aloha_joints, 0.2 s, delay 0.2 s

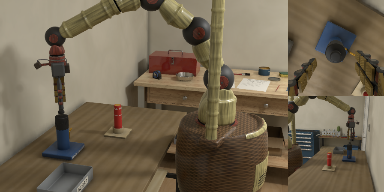R joints -35 27 16 75 -1 63 169, 581 389 1085, 0 -1 -100, 73 -68 1, 82. Torso joints 254. Camera -572 1493 1628, 52 -79 -31, -83 -55 0
[-0.617, 0.470, 0.275, 1.305, -0.012, 1.094, 2.946, 0.62, 0.254]

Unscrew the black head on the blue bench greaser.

[-0.620, 0.510, 0.329, 1.329, -0.013, 0.977, 2.938, 0.55, 0.254]
